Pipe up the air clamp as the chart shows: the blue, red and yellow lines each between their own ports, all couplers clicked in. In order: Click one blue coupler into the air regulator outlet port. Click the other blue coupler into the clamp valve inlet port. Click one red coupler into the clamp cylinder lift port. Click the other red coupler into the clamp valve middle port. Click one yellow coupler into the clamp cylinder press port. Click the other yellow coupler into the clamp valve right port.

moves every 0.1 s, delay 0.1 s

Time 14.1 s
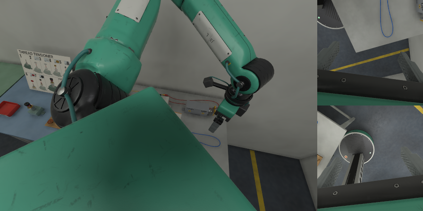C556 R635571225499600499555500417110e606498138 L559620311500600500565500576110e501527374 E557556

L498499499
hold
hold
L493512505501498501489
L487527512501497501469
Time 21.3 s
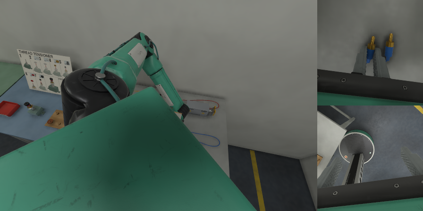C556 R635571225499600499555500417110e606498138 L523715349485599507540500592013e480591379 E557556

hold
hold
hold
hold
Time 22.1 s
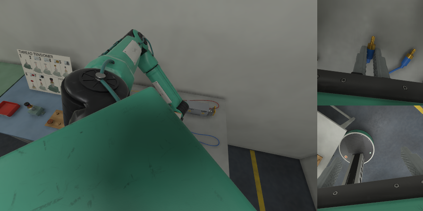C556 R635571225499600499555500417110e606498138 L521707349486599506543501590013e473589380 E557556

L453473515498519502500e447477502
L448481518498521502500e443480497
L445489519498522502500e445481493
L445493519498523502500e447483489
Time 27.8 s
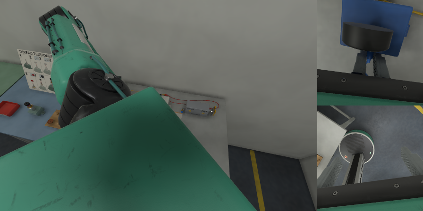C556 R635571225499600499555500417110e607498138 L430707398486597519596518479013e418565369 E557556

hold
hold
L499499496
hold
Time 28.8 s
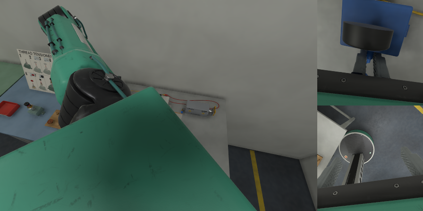C556 R635571225499600499555500417110e607498137 L430707397487597520596518479013e418564369 E557556

hold
L500499498
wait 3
L500499499
hold
hold
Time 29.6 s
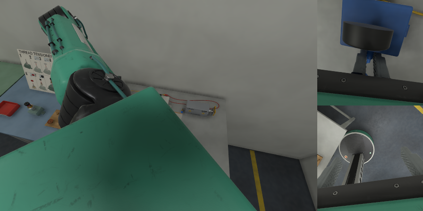C556 R635571225499600499555500417110e607498138 L430708398487597520596518479013e418565369 E557556

hold
L500499499500500500517
hold
hold
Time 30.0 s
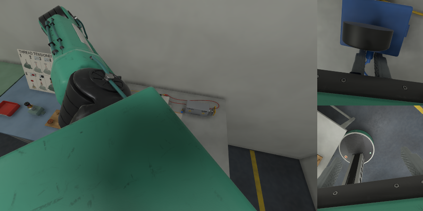C556 R635571225499600499555500417110e607498138 L431708398487597520596518479027e418565369 E557556

hold
L500497498
L502488494
L507477490499500499500
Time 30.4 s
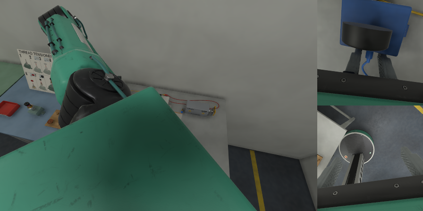C556 R635571225499600499555500417110e607498138 L431707397486597520596518479030e418564369 E557556

L523473486498499498500
L539476482498499497500
L551485482498499495500
L556494483497499494500
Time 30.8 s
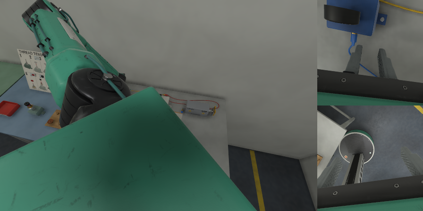C556 R635571225499600499555500417110e607498138 L443697392490598517597514479030e412559365 E557556

L558498483496500494500
L557498484496501493500
L557498483495501492500
L558497483494501492500
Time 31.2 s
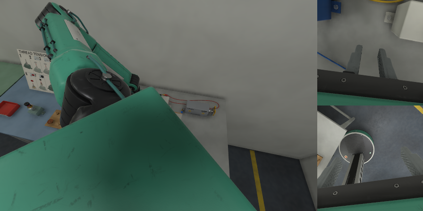C556 R635571225499600499555500417110e607498138 L468696385500599511598503479030e416562368 E557556

L558497483494502493500
L557498482495502494500
L557498482495501494500
L557498482495500493500
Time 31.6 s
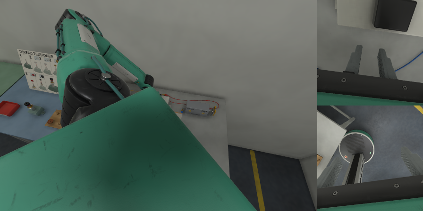C556 R635571225499600499555500417110e607498138 L493695378510599503597491477030e426569373 E557556

L558500486495501493500
L558504491496502492500
L556509499496503491500
L553513507496504490500e537518507
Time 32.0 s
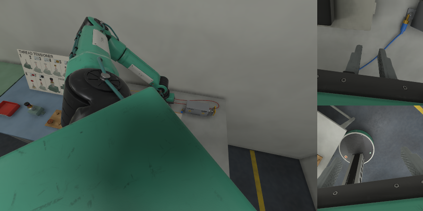C556 R635571225499600499555500417110e607498138 L519696373521598496595479476030e439576378 E557556

L544513511496504491500e533515505
L532510511497503492500e524513502
L517505507
L504501502
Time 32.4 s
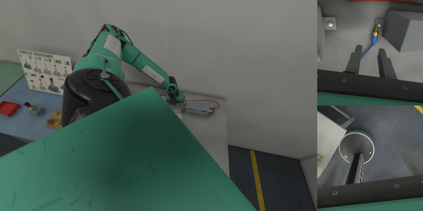C556 R635571225499600499555500417110e606498137 L536702378532594489590466473030e451583380 E557556

hold
hold
hold
hold
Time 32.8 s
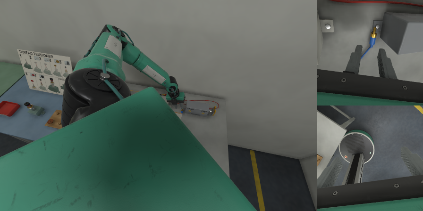C556 R635571225499600499555500417110e607498138 L537702378532594489590466473030e453584380 E557556

hold
hold
hold
L503505495506499507490
L507512492513497514500
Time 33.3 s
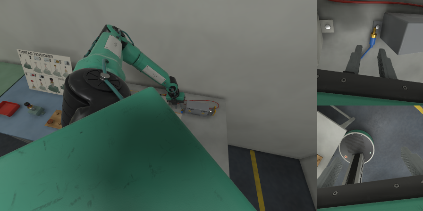C556 R635571225499600499555500417110e606498138 L536702378532594489590466473030e453584380 E557556

L513517492517496518500
L513520493517496518500
L509521495512498512500
L502521497505499505480
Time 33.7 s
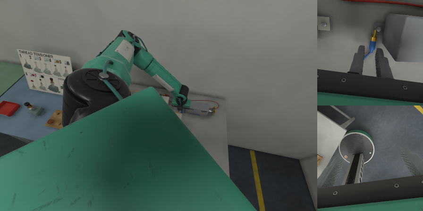C556 R635571225499600499555500417110e606498138 L541709375509599511596494473020e469591380 E557556

L498513499
hold
hold
L498510501
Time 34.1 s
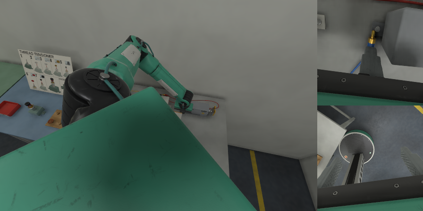C556 R635571225500600500555500417110e607498139 L542713376505599516597500474000e474594380 E557556

hold
L497510501500500500500
hold
hold
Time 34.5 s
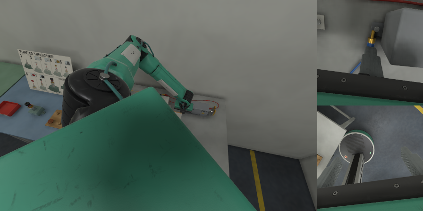C556 R635572225499600499555500417110e607498139 L542713376505599516597500474000e473594380 E557556

L497503500
L497495500499500500521
L499489501
L499485500
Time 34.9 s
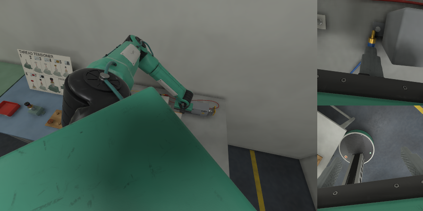C556 R635571225499600499555500417110e606498138 L541712375504599515597500474000e472593379 E557556

L499489498
hold
hold
hold
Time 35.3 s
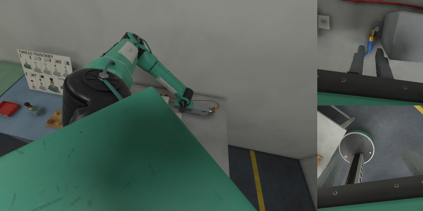C556 R635571225499600499555500417110e606498138 L542708375505599515597499474021e471591380 E557556

hold
hold
hold
hold
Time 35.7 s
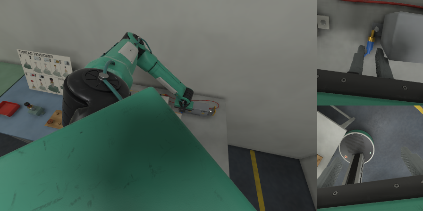C556 R635571225499600499555500417110e606498137 L541708375505599515597499474021e471591379 E557556

hold
L499507500500502501500
L499515500501503501500
L499516500
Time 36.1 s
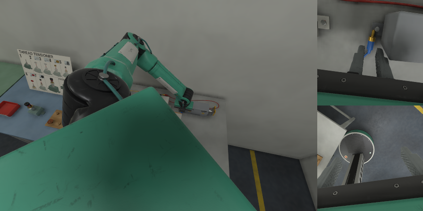C556 R635571225499600499555500417110e606498138 L542710375504599515596500473021e471592379 E557556

L500513499
L500507499
hold
hold
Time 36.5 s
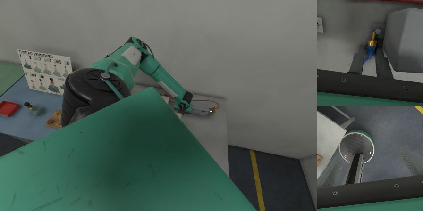C556 R635571225499600499555500417110e606498138 L541715375504599516596501472021e474595378 E557556

L499499499500500500479
hold
hold
hold
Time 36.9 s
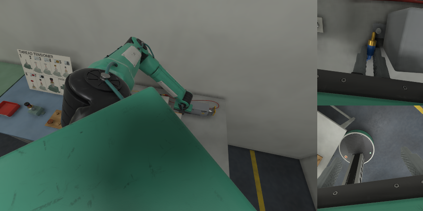C556 R635571225499600499555500417110e606498138 L541715375504599516596501472012e474595378 E557556

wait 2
L495484499
L488470497500501500500
L470467492500502500500e469477507
L453472488500502500500e458475505
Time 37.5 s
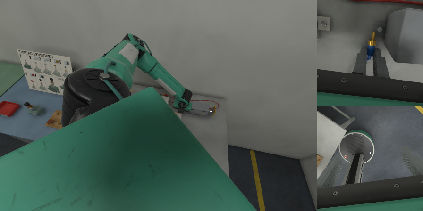C556 R635571225499600499555500417110e606498137 L539709375504599516596500471012e469591379 E557556

L442480488e452478501
L438488491500499500500e452480497
L435495496500497501500
L437498500500496502500
